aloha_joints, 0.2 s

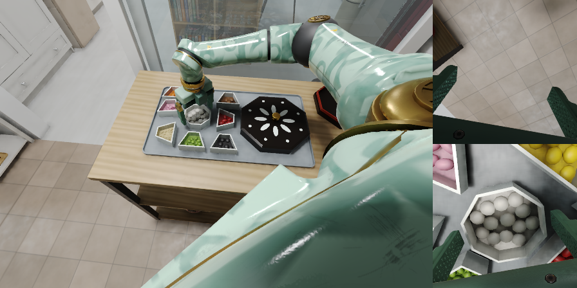R joints 79 47 -88 89 -131 92 16, 518 -281 45, -1 0 -100, 0 -100 0, 106. L joints 16 85 -20 130 107 -99 72, 342 384 121, 0 0 -100, 0 100 0, 110. Torso joints 288. Base. Camera 138 -45 549, 40 -34 -85, -65 -76 0
[0.274, 1.480, -0.356, 2.260, 1.876, -1.734, 1.258, 1.00, 1.378, 0.826, -1.542, 1.555, -2.280, 1.597, 0.280, 0.96, 0.288, 0.000, 0.000, 0.000]

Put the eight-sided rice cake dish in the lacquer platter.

[0.274, 1.480, -0.356, 2.261, 1.876, -1.733, 1.258, 1.00, 1.361, 0.818, -1.542, 1.542, -2.285, 1.579, 0.287, 0.96, 0.288, 0.000, 0.000, 0.000]
